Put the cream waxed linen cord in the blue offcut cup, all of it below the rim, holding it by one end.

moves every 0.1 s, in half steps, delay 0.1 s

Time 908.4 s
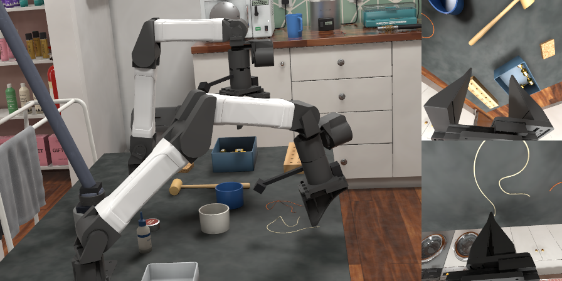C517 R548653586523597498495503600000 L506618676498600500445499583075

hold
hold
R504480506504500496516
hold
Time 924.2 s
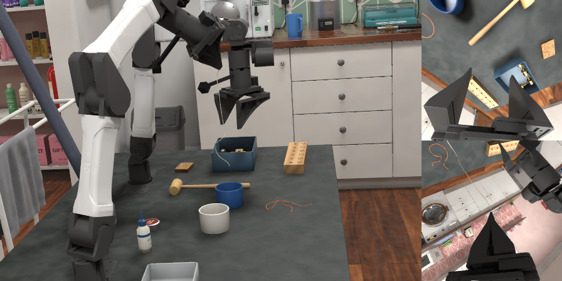C517 R504571630572559537483463592000 L506618676498600500444499583075

hold
hold
hold
hold
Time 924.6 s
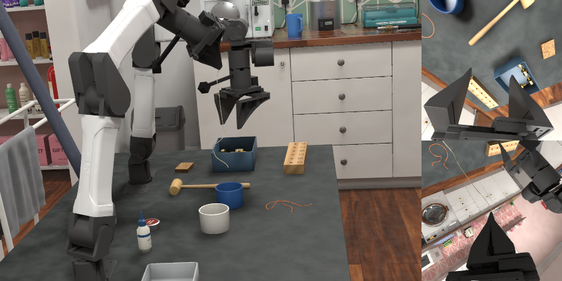C517 R504571630572559537483463592000 L506618676498600500444499583075

hold
hold
hold
hold
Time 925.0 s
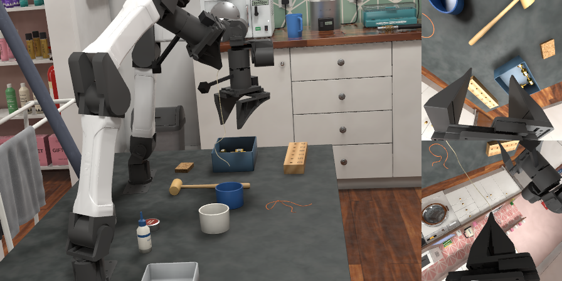C517 R504571630572559537483463592000 L506618676498600500444499583075

hold
hold
hold
hold
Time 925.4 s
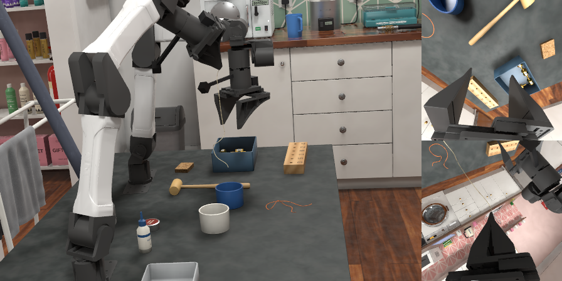C517 R504571630572559537483463592000 L506618676498600500444499583075

hold
hold
hold
hold
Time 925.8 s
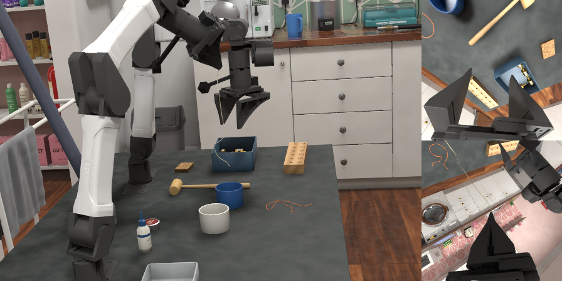C517 R504571630572559537483463592000 L506618676498600500444499583075

hold
hold
hold
hold
